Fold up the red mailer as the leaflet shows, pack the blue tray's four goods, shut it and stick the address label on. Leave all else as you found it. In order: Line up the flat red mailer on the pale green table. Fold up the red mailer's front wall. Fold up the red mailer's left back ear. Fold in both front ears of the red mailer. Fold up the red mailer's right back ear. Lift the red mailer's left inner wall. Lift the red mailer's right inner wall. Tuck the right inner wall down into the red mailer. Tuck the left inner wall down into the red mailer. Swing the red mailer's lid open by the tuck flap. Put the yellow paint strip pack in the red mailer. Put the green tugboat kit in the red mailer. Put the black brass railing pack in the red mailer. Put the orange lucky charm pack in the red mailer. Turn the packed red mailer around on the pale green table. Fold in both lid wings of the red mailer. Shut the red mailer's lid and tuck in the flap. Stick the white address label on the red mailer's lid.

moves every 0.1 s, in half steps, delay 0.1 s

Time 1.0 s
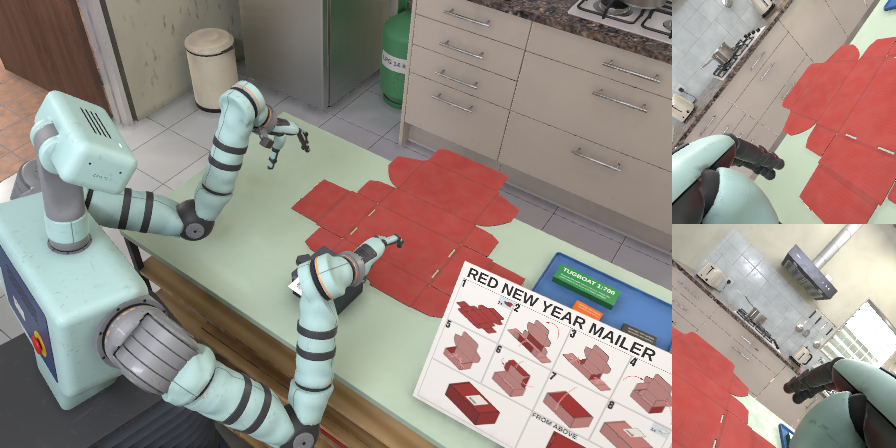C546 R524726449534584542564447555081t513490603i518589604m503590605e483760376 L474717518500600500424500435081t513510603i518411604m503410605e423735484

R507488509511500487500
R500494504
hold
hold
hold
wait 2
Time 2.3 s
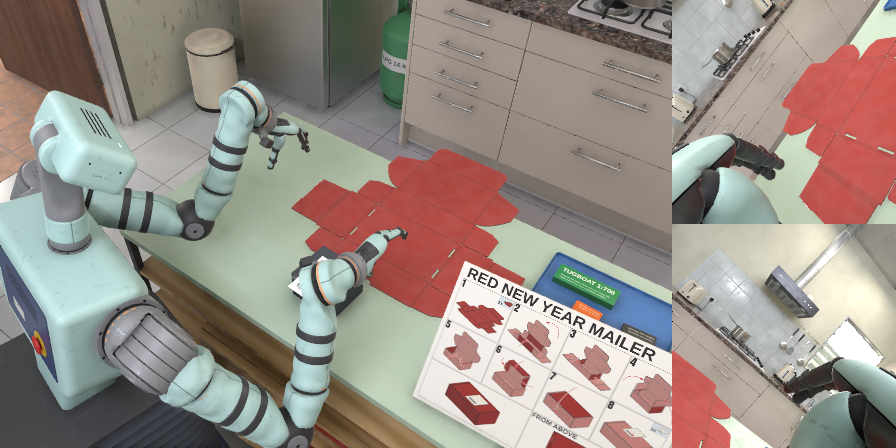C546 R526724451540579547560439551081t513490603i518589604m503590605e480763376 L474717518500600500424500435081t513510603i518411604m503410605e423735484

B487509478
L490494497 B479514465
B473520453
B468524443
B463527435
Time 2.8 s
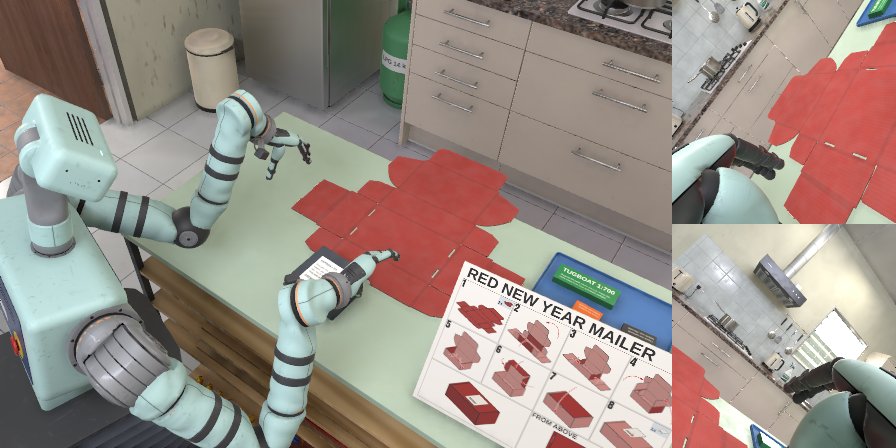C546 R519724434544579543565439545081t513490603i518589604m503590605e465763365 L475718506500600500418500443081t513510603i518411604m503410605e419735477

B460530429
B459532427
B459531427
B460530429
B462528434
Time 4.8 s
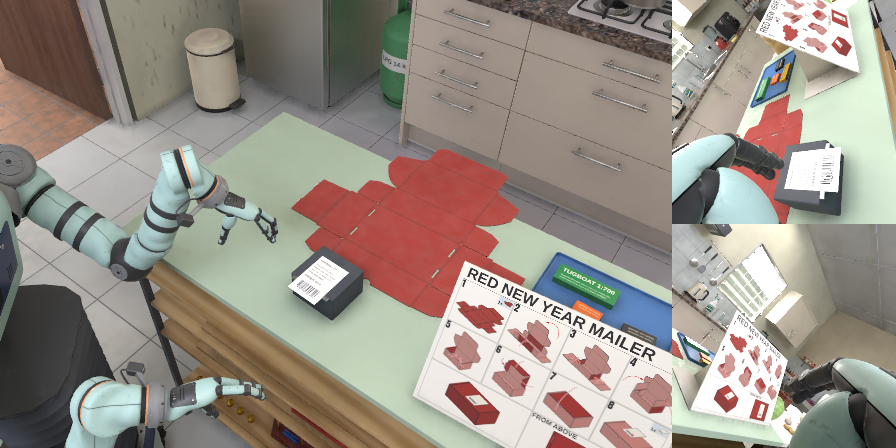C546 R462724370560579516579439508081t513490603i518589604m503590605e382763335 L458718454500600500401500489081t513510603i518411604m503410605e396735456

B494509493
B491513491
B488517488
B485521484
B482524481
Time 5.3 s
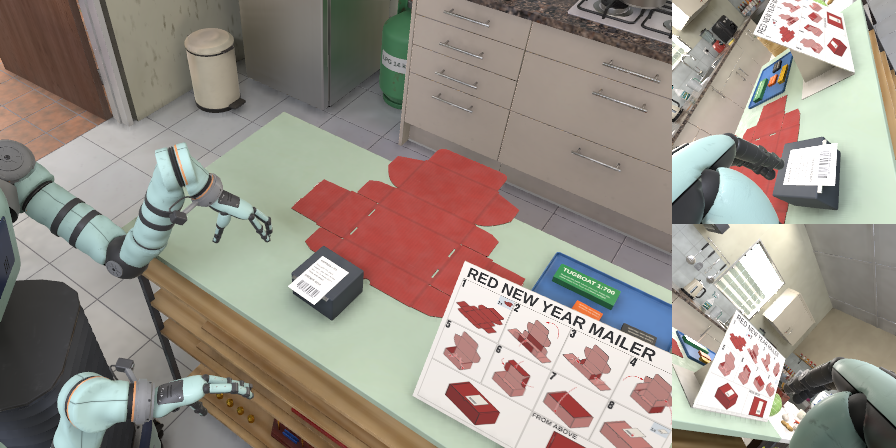C546 R454724371560579514579439505081t513490603i518589604m503590605e372763340 L454718456500600500400500493081t513510603i518411604m503410605e391735460

B480528478
B478533476
B475536473
B473539471
B471543468
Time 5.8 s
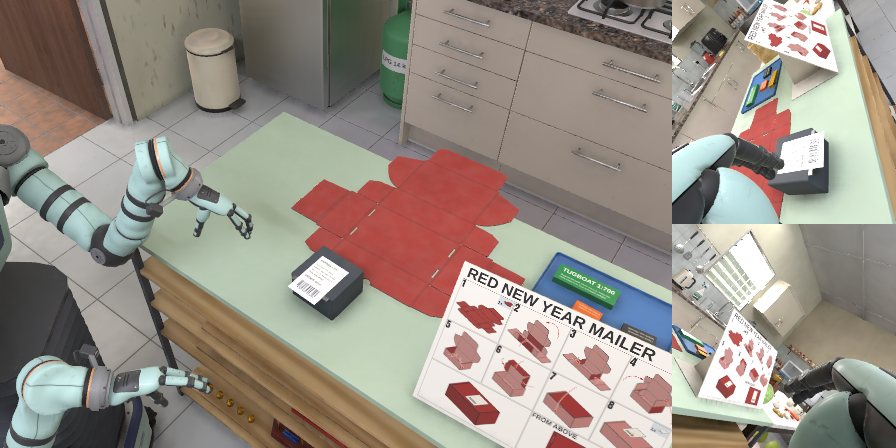C546 R438724374561579509579439499081t513490603i518589604m503590605e354763349 L444718459500600500400500501081t513510603i518411604m503410605e382735467

B469545466
B467548464
B465551462
B464553461
B463554459
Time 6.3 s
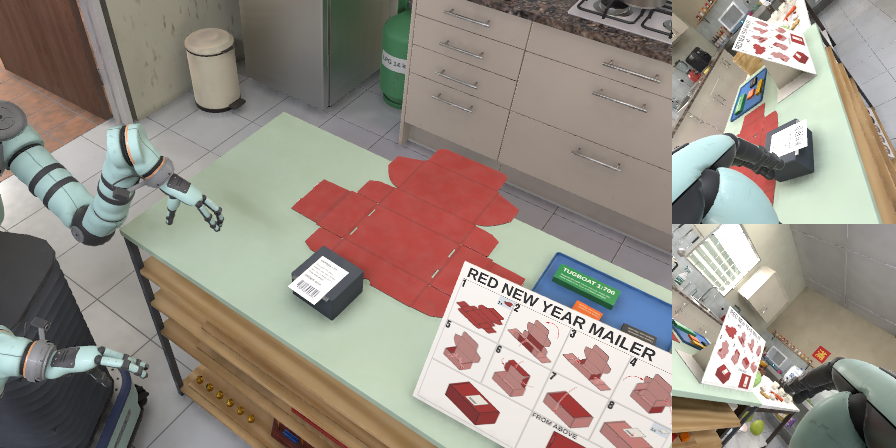C546 R411724383562579501578439488081t513490603i518589604m503590605e324763369 L428718466500600500401500515081t513510603i518411604m503410605e368735483

B462556458
B461558457
B461560456
B460561455
B459561455
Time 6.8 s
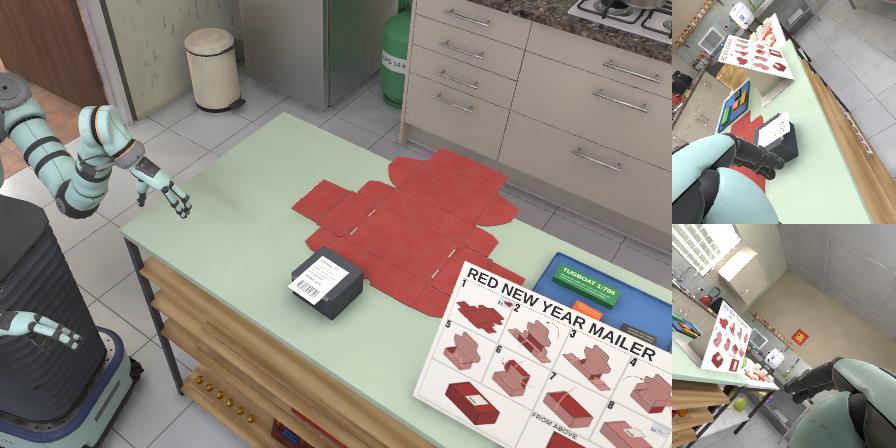C546 R376724400561579490575439474081t513490603i518589604m503590605e286763406 L408717479500600500405500532081t513510603i518411604m503410605e352735509

B459561455
B460561455
B460561455
B460560455
B460559456
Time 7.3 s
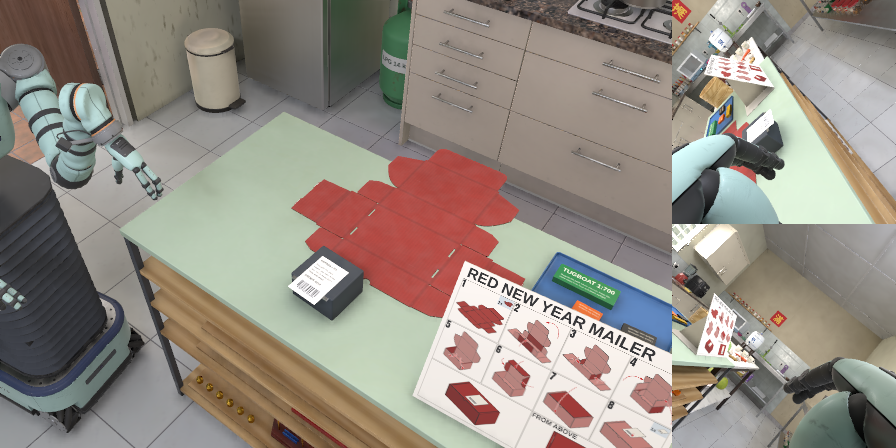C546 R350724420559579480570439463081t513490603i518589604m503590605e264763436 L394717493500600500412500547081t513510603i518411604m503410605e343735529

B461557457
B463556458
B464554460
B464552461
B466550463
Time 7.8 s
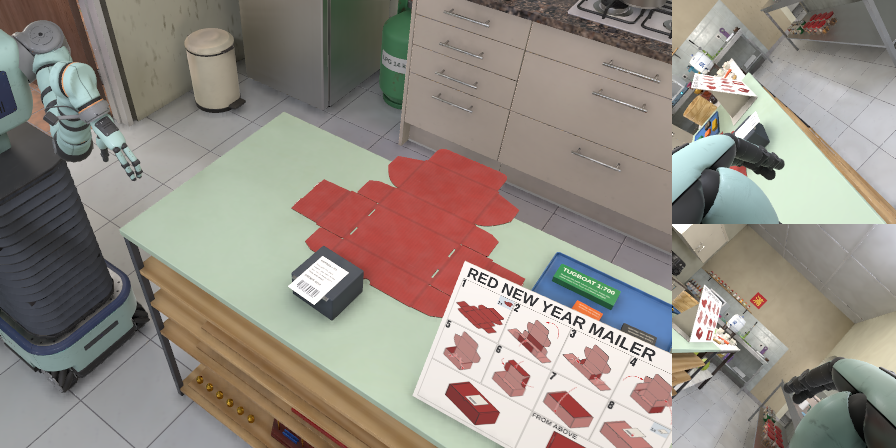C546 R326724445555579471563439452081t513490603i518589604m503590605e244763475 L381717509500600500420500561081t513510603i518411604m503410605e337735553

B468548464
B470545466
B471542469
B473538472
B476535474
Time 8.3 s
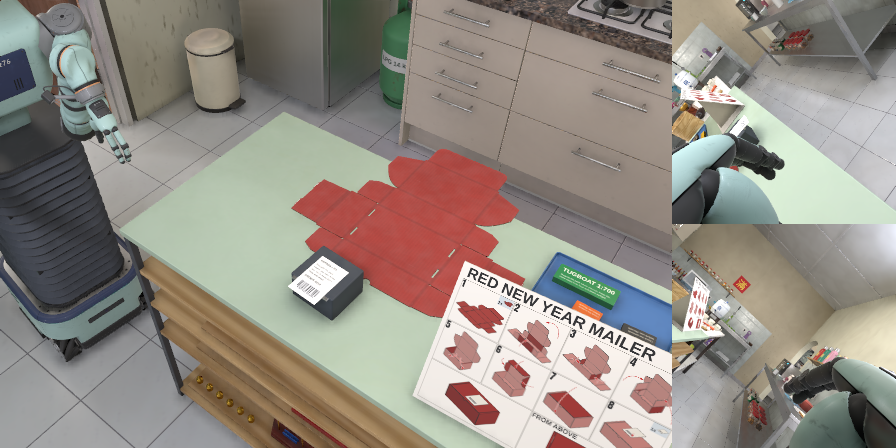C546 R310724469550579464556439444081t513490603i518589604m503590605e232763509 L373717525500600500429500571081t513510603i518411604m503410605e335735574

B479532476
B481528479
B483524482
B486520485
B489516488
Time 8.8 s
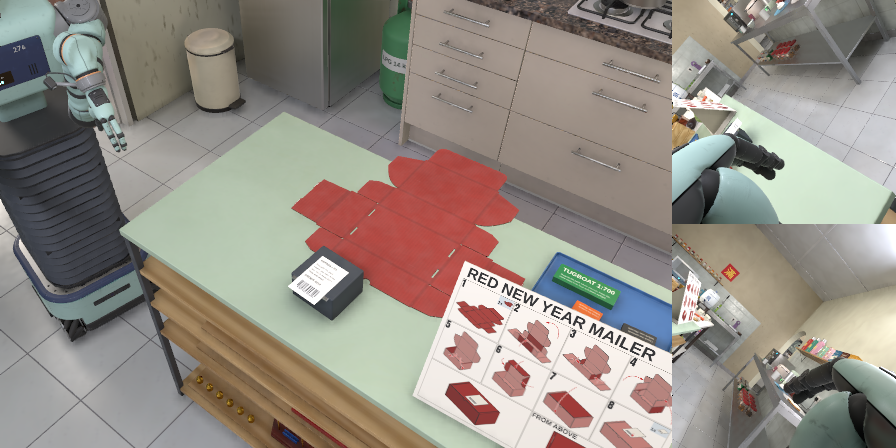C546 R301724485547579460551439439081t513490603i518589604m503590605e227763532 L369718535500600500436500577081t513510603i518411604m503410605e335735587

B491512491
B494508494
hold
B499502498
B499504497
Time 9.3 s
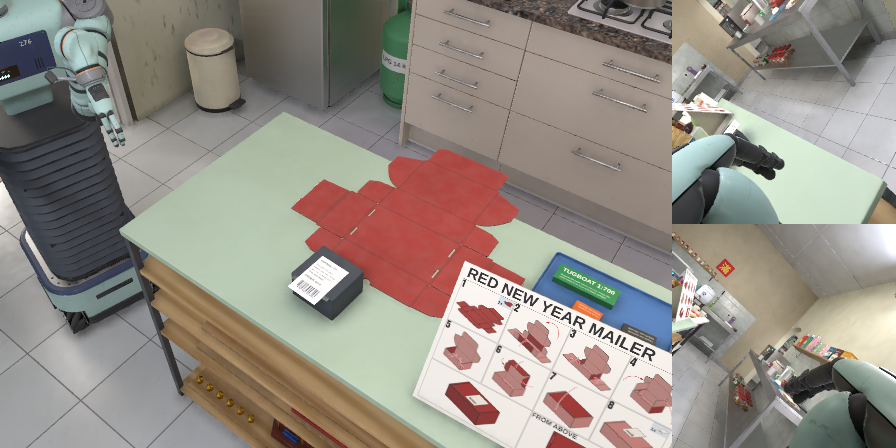C546 R298724491546579458549439438081t513490603i518589604m503590605e226763540 L367717539500600500438500579081t513510603i518411604m503410605e336735592

B499507496
B499511494
B498516492
B498520490
B497523487
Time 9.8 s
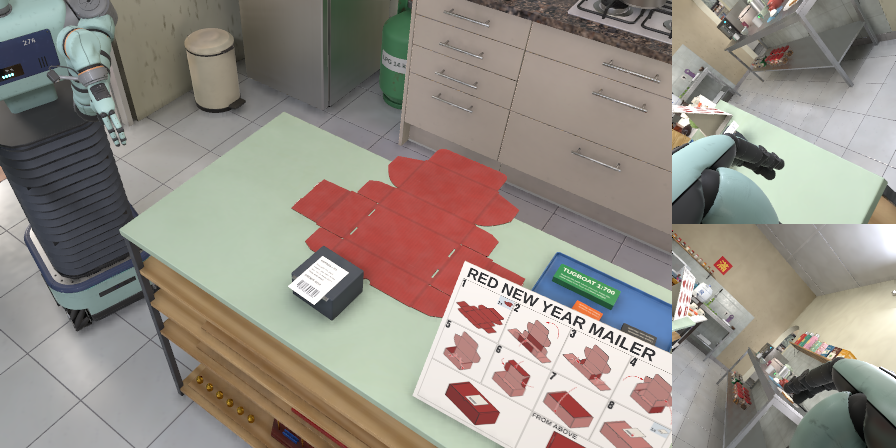C546 R298724494545579457547439437081t513490603i518589604m503590605e227763544 L369718540500600500440500580081t513510603i518411604m503410605e338735595

B497526485
B497530484
B496533482
B495537480
B495541478
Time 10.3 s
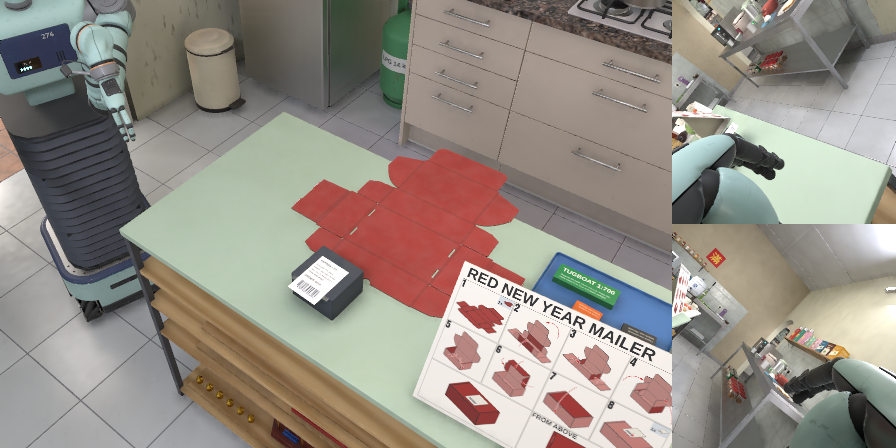C546 R301724503542579455544439434081t513490603i518589604m503590605e233763557 L374718545500600500444500583081t513510603i518411604m503410605e346735601

B495543476
B495546475
B495550473
B494552471
B494554470
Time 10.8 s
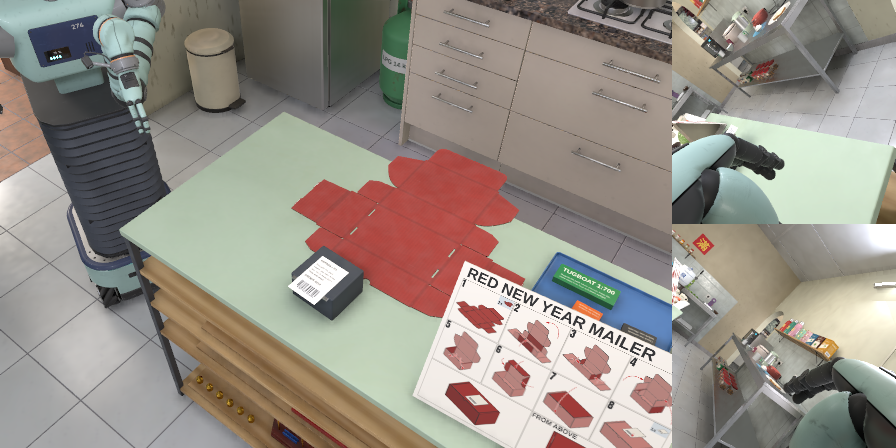C546 R306724519537579451537439430081t513490603i518589604m503590605e246763583 L383718553500600500454500589081t513510603i518411604m503410605e364735613

B494557469
B493560468
B493562467
B493564465
B493566464
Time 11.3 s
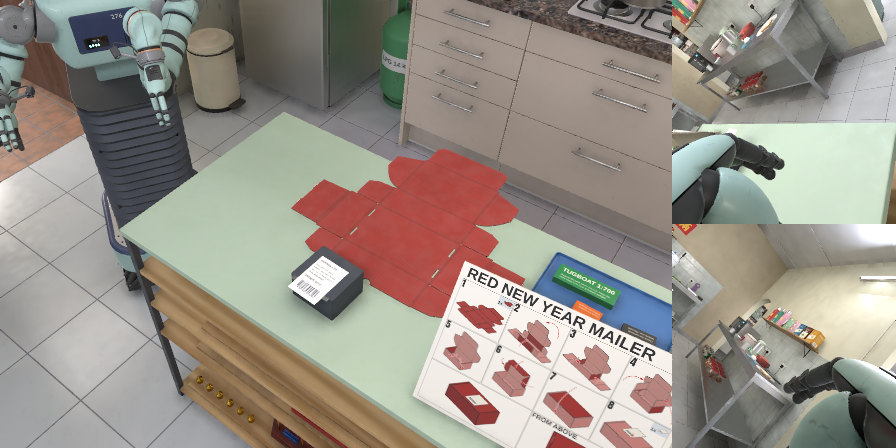C546 R315724537531579446528439426081t513490603i518589604m503590605e263763608 L396717562500600500465500594081t513510603i518411604m503410605e384735623

B493568463
B493569462
B493570462
B493571462
B493572461
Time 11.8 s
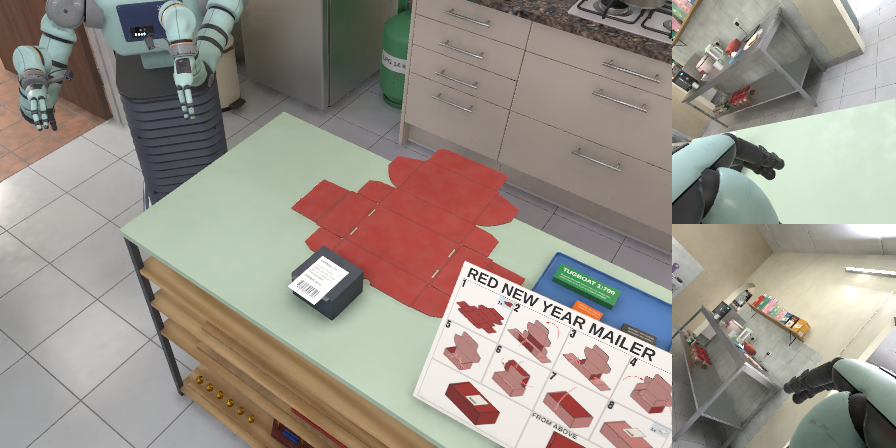C546 R327724555524579443518439423081t513490603i518589604m503590605e282763630 L410717569500600500477500597081t513510603i518411604m503410605e404735631

B493573460
B493574460
B493574460
B492574459
B492575459
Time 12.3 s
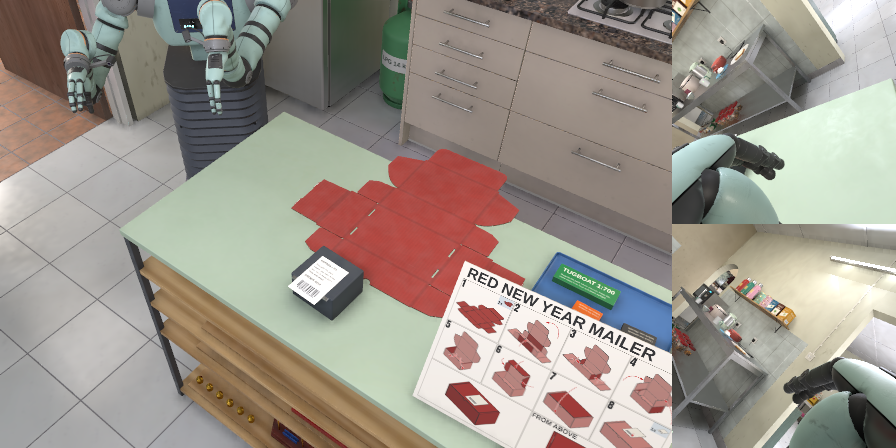C546 R343724574514579440506439421081t513490603i518589604m503590605e311763654 L428717575500600500493500600081t513510603i518411604m503410605e431735636

B493574460
B493573460
B493573460
B493572461
B493571462
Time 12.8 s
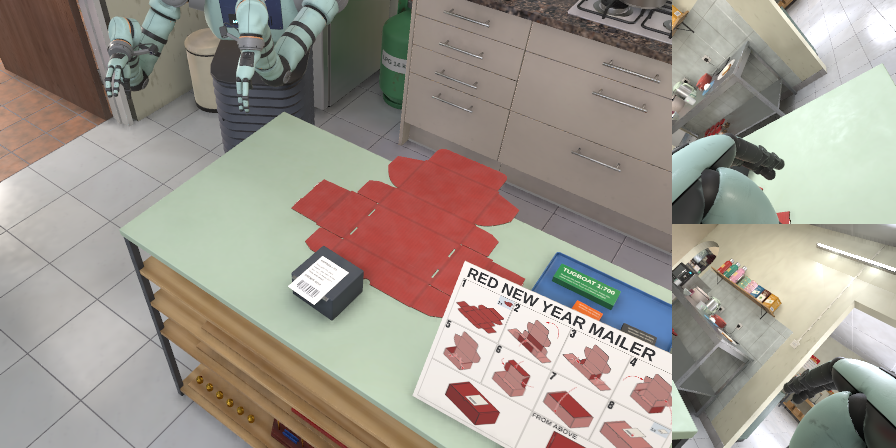C546 R365724591504579438492439421081t513490603i518589604m503590605e350763678 L448718578500600500510500600081t513510603i518411604m503410605e465735638

B493570462
B493569462
B493567463
B493565464
B493563466
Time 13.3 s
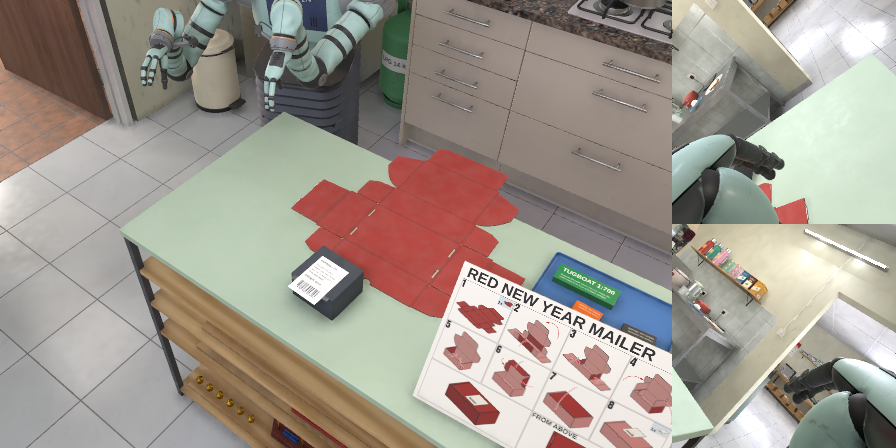C546 R383724602496579438482439423081t513490603i518589604m503590605e376763689 L464717578500600500523500597081t513510603i518411604m503410605e486735636

B493562467
B494559468
B494556469
B494554471
B494552472
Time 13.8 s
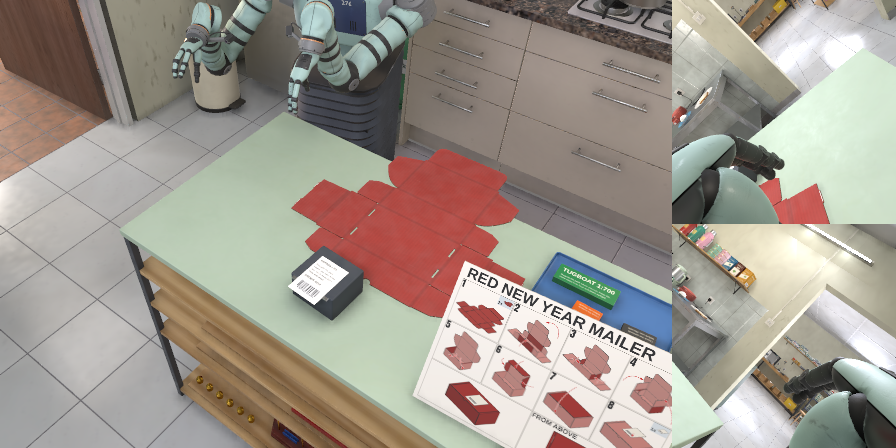C546 R402724610488579439472439426081t513490603i518589604m503590605e406763697 L479717576500600500535500594081t513510603i518411604m503410605e508735630

B495549473
B495546475
B495542477
B496539479
B496536480
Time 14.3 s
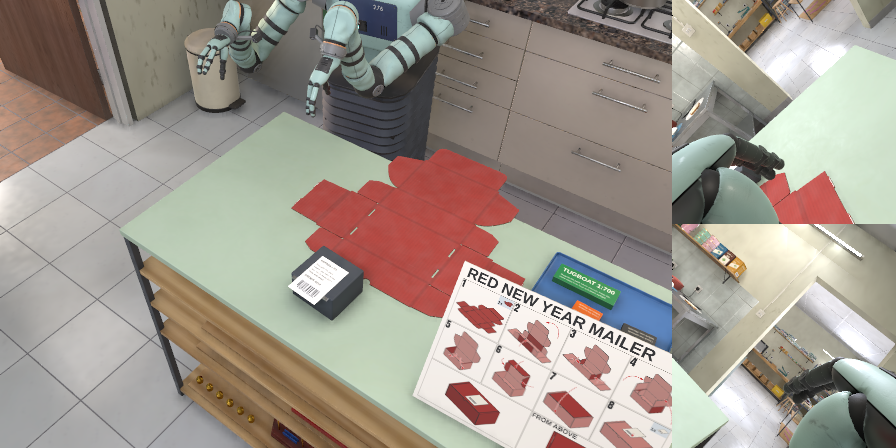C546 R419724615481579441464439430081t513490603i518589604m503590605e435763701 L492718572500600500545500589081t513510603i518411604m503410605e528735623

B496533482
B496529484
B497526486
B497522488
B498518490
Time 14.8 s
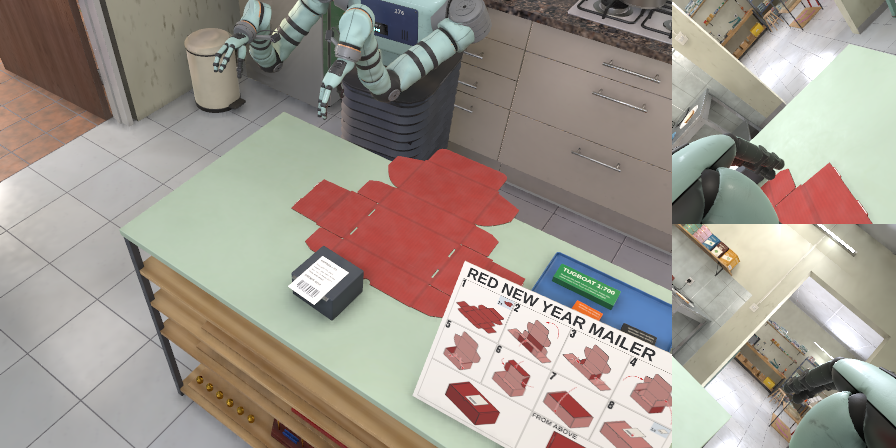C546 R429724617478579442460439432081t513490603i518589604m503590605e447763702 L499717570500600500550500586081t513510603i518411604m503410605e536735619

B498515492
B498511494
B499507496
hold
hold
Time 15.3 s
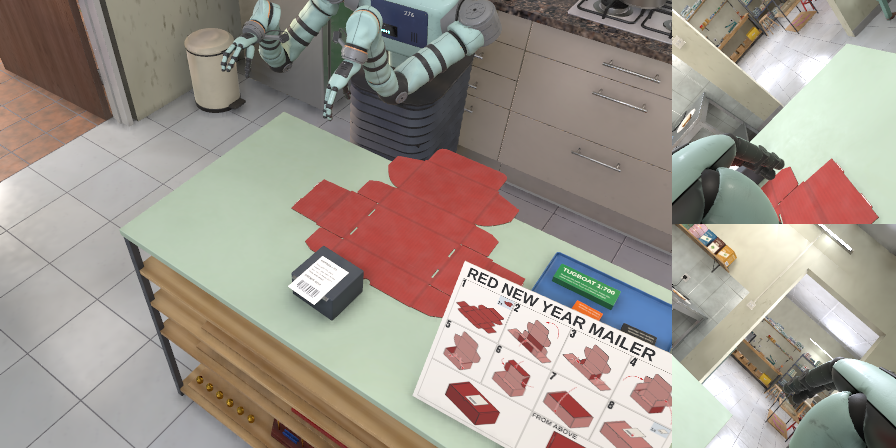C546 R433724618476579443458439433081t513490603i518589604m503590605e454763702 L502717569500600500553500585081t513510603i518411604m503410605e541735617

hold
hold
hold
hold
B501505497
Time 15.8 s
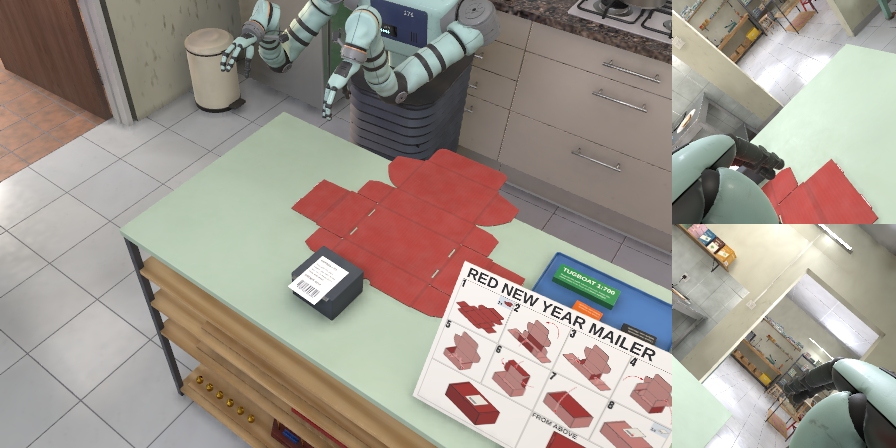C546 R433724618476579443458439433081t513490603i518589604m503590605e454763702 L502717569500600500553500585081t513510603i518411604m503410605e541735617

B502515490
B504528481
B506540472
B508550466
B509556462
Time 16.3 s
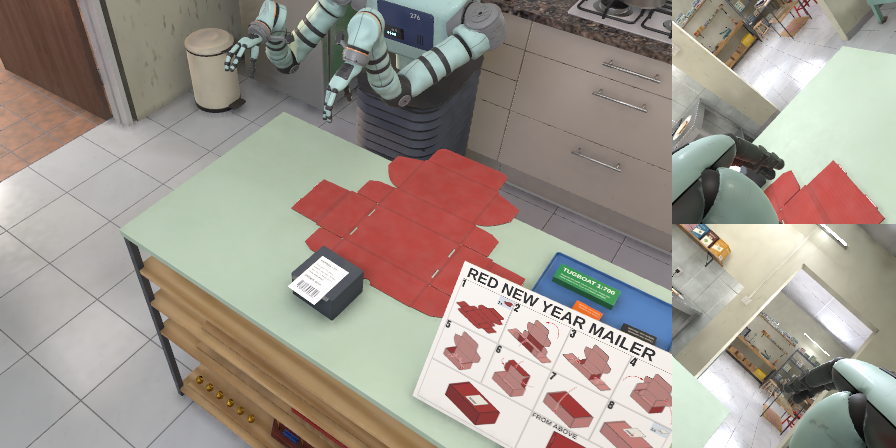C546 R437724618473579444454439435081t513490603i518589604m503590605e463762700 L503717565501600500557500582081t513510603i518411604m503410605e546735611

B509559459
B509559459
B509556462
B508549467
B506539473
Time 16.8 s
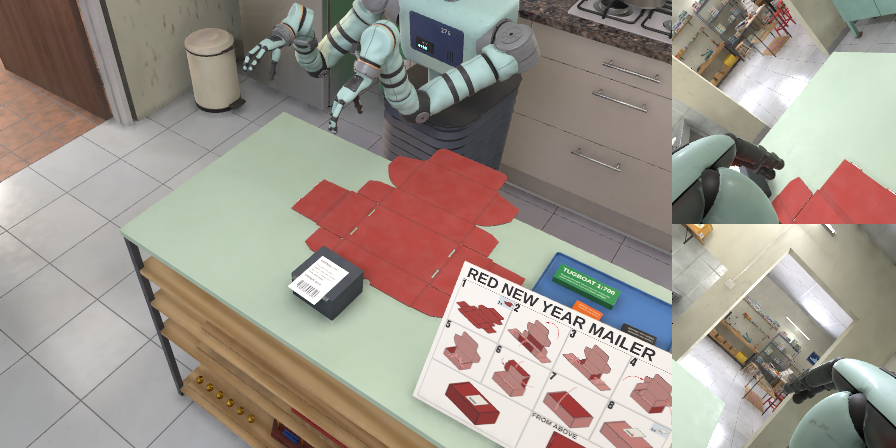C546 R451724615464579449445439444081t513490603i518589604m503590605e492763693 L508717552500600500570500572081t513510603i518411604m503410605e557735589

B504528481
B502515491
hold
hold
hold
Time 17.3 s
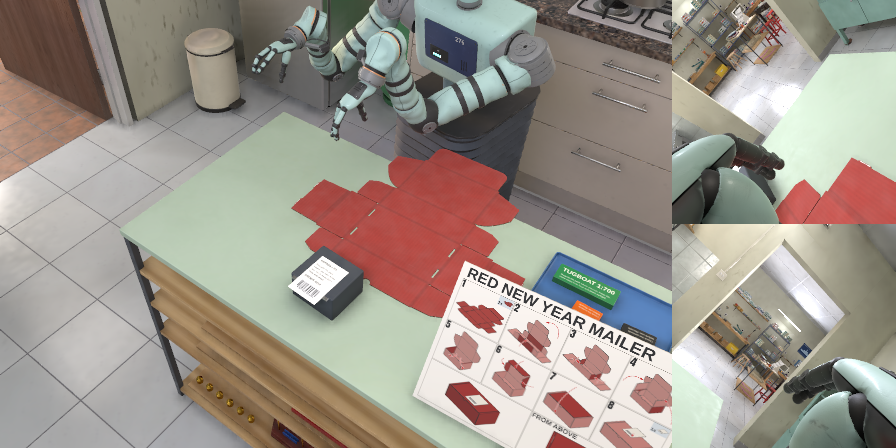C546 R455724613462579451442439446081t513490603i518589604m503590605e498763690 L509718548500600500573500568081t513510603i518411604m503410605e559735585

hold
hold
hold
hold
hold
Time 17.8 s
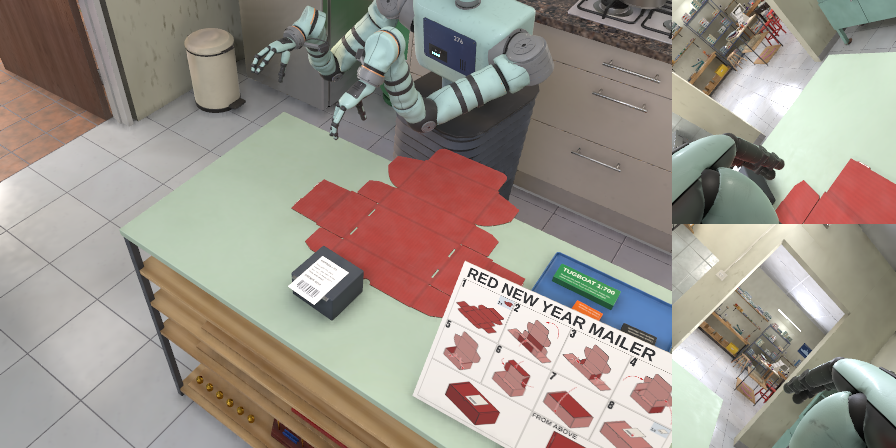C546 R455724614462579451442439446081t513490603i518589604m503590605e498763690 L509718548500600500573500568081t513510603i518411604m503410605e559735585

hold
L502498496500502502500
L497500488500506504500
L490502479499510506500
L483504468497516510500
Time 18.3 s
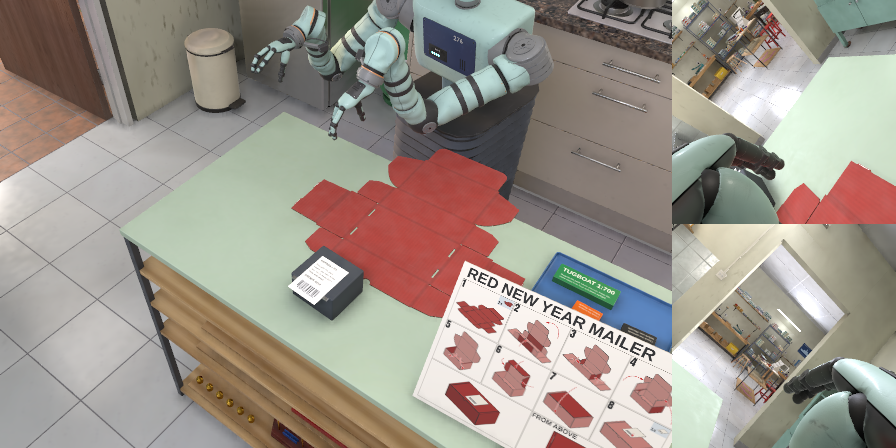C546 R455724614462579451442439446081t513490603i518589604m503590605e498763690 L508718548499600500574501567081t513510603i518411604m503410605e560735583

L480510458497520512500
L482518450497524514500e550512410
L487526441499528514500e567510398
L496534427499528514500e584504391
L507540416499526516500e600500392
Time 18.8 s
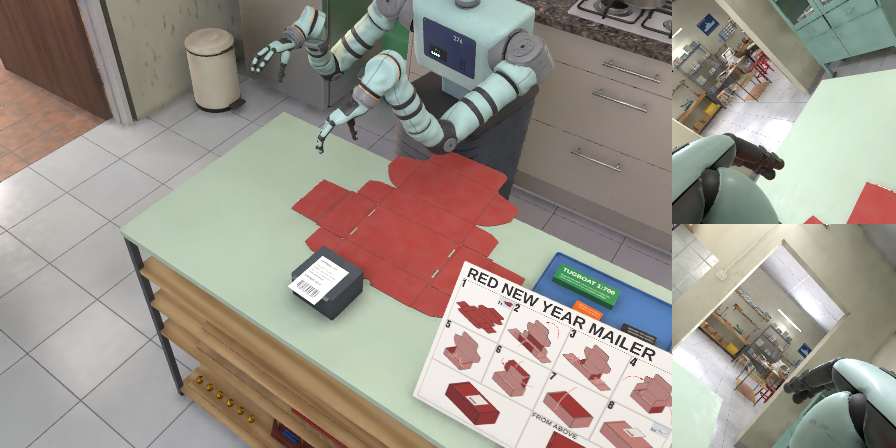C546 R455724614462579451442439446081t513490603i518589604m503590605e498763690 L502723535490599498586510551081t513510603i518411604m503410605e571737562

L524546406500522518500e614494398
L544548391502516518500e625484407
L563544379500508520500e634472420
L582536369498500522500e636464436
L601526358496490522500e633456452
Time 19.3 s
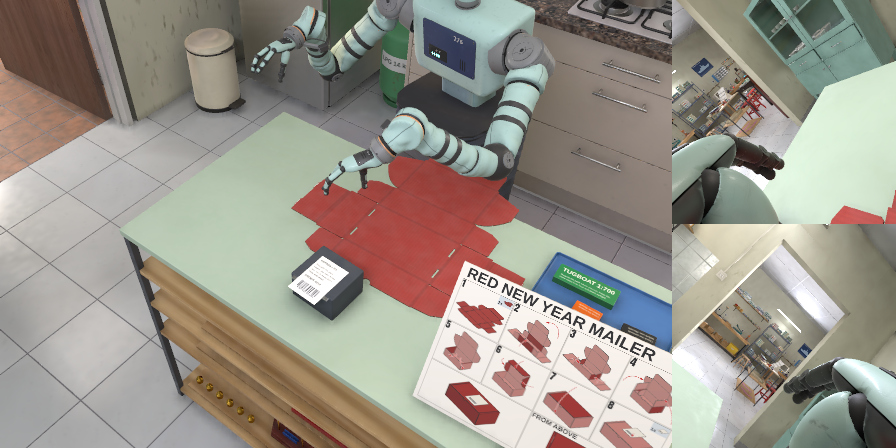C546 R455724614462579451442439446081t513490603i518589604m503590605e498763690 L511736504473596500590525535081t513510603i518411604m503410605e610732532

L615512354492482523500e625448467
L627498359486476521500e614444480
L630484369482474518500e597444491
L627474385480474516500e580448499
L615468404481474512500e564456504
